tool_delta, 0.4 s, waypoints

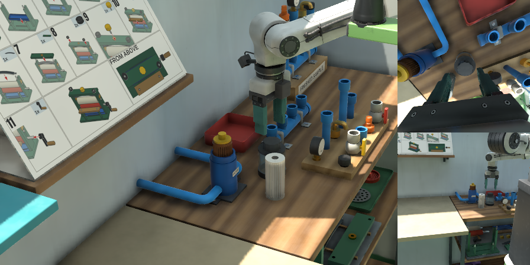R 129 712 1379, 0 100 0, 68 0 74, 60. Base. Camera 849, -3 47 88, 100 5 0

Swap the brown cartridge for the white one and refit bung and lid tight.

R514457419500500501500 B500500500
